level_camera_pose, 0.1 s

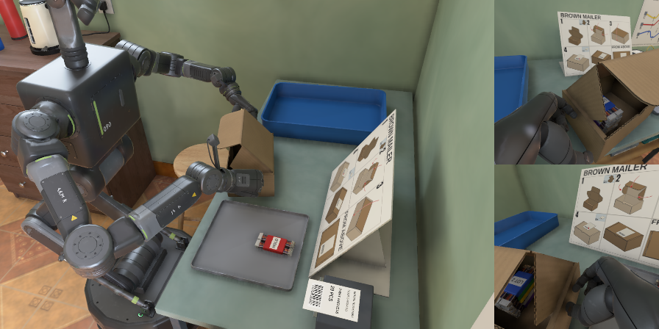R -29 757 845, 3 75 66, 100 0 -4, 8, tips 15 30 125, 15 63 126, 6 44 74, -10 40 66, -21 39 60. L -53 758 1098, -15 77 -62, -95 7 31, 40, tips 15 -9 124, 14 -84 125, 6 -43 74, -10 -40 66, -22 -39 60. Base. Camera 1617, -3 63 77, 100 5 0
R493689461503575566600500496008t500500500i500500500m500500500r500500500l500500500 L487690524485577438405507531040t500500500i500500500m500500500r500500500l500500500 B500500500

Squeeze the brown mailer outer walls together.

R493689462506575566600500491009i500501500 L490689524481577438407507536040i501499500l500500499
